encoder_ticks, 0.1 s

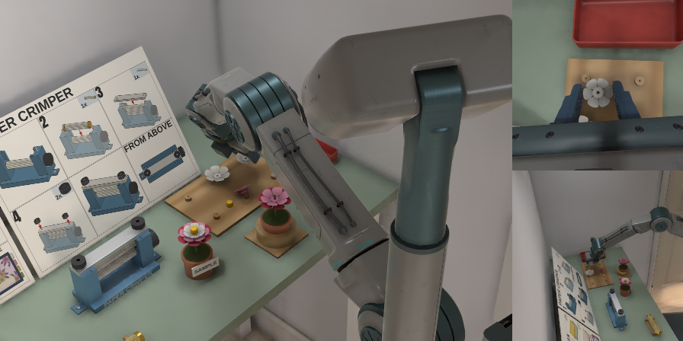R joints 0 60 -14 69 -25 38 -96, 749 -189 59, 22 -48 -85, -94 -33 -7, 39. Torso joints 519. Camera -467 574 1158, 66 -42 -62, -57 -82 -4
2046,2726,1889,2832,1768,2481,960,39,519

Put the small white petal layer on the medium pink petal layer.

2041,2624,1903,2972,1746,2440,917,36,519
